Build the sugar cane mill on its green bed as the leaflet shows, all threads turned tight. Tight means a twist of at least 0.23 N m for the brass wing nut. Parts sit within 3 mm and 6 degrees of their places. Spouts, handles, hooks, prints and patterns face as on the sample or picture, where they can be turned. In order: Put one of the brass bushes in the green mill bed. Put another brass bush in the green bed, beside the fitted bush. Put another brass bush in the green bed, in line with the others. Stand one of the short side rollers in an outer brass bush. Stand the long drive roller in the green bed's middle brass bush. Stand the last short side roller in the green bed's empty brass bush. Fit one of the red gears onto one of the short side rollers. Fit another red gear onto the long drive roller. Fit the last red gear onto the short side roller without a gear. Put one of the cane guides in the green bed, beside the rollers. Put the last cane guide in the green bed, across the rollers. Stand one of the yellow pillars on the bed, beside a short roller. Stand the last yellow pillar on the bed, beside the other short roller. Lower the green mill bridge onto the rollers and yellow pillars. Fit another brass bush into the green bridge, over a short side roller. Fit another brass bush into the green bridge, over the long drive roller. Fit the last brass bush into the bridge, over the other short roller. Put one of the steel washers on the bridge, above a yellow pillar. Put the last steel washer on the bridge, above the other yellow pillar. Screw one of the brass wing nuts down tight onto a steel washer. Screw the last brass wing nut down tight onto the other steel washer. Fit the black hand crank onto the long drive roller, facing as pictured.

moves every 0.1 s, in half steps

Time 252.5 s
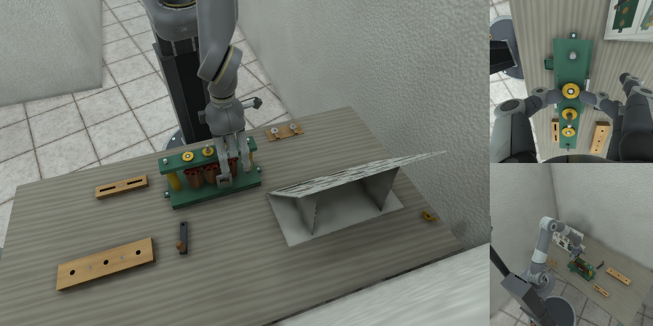C556 R488652366500600501531501405028t500473658i530595676m500524660r470595676e482503424

R519458523500488500500t500499500i500517491m500501500r500517491e502472540
R537472544500476500500i500520488r500517490
R553492563500468500500i500516490r500516489
R564510575500460500500t500501500i500513490r500508494
R567522581500452500500i500510492r500509493
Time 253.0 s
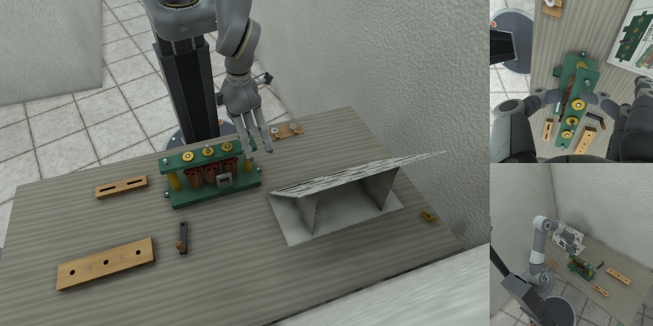C556 R497646378500600501549501413030t500472658i530615665m500525660r470611668e483497434

R567530581500448500500i500507494
R566534579500448500500r500505496
R564540577500450500500i500502498r500505496
R562544576500454498500r500505496
R559552572500462498500r500505495
